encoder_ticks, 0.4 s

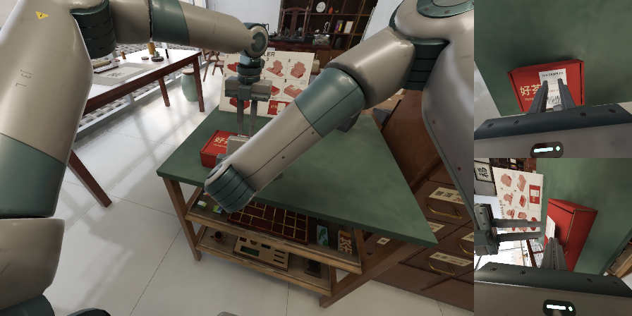R joints 118 -6 -115 128 -136 93 50, 564 107 90, 90 13 -42, -43 4 -90, 0. L joints 123 18 -121 83 125 -79 47, 650 103 105, -4 1 -100, -9 -100 0, 26. Torso joints 519. Base. Head 13 41. Camera 139 19 432, 74 17 -65, 22 -98 0
3396,1984,740,3500,496,3107,2621,0,3443,2254,672,2990,3474,1153,2582,26,519,0,0,2048,2191,2509

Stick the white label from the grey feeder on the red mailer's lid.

3393,1982,737,3501,493,3108,2623,0,3419,2256,653,3012,3456,1198,2592,26,519,0,0,2048,2192,2510
